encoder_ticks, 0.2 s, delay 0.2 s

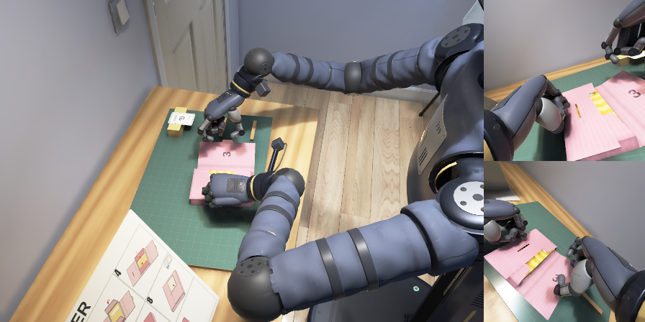R joints 45 25 -38 96 54 -75 14, 581 -66 87, -9 22 -97, 84 54 5, 27, tips 16 17 107, 16 76 108, 6 43 74, -10 40 66, -22 39 60. L joints 76 33 -109 116 4 -81 128, 550 70 45, 44 -23 -87, -88 -32 -36, 0, tips 21 -44 80, 17 -48 125, 6 -44 75, -10 -40 66, -23 -38 60. Torso joints 688. Base. Camera 269 675 872, 22 -64 -73, -95 -32 -1
2560,2336,1617,3137,2658,1200,2205,27,16,17,107,16,76,108,6,43,74,-10,40,66,-22,39,60,2909,2423,811,3370,2088,1125,3508,0,21,-44,80,17,-48,125,6,-44,75,-10,-40,66,-23,-38,60,688,0,0,2048

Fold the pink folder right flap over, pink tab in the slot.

2575,2359,1606,3087,2715,1235,2021,26,16,18,107,16,75,107,6,43,75,-10,41,66,-21,39,60,2906,2420,809,3362,2091,1131,3509,0,21,-44,80,17,-47,124,6,-44,74,-10,-40,66,-22,-39,60,688,0,0,2048
